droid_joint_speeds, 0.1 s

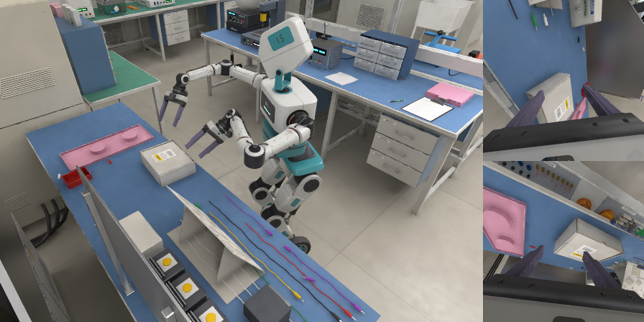R joints 101 53 -99 80 110 -52 -20, 654 -243 972, 49 45 -74, -67 74 0, 100. L joints 88 27 -85 120 36 -98 10, 550 81 976, 81 6 -59, 57 21 80, 100. Torso joints 292. Base. Camera 669 1355 1909, -21 -75 -62, -96 27 0

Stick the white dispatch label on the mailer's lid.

done
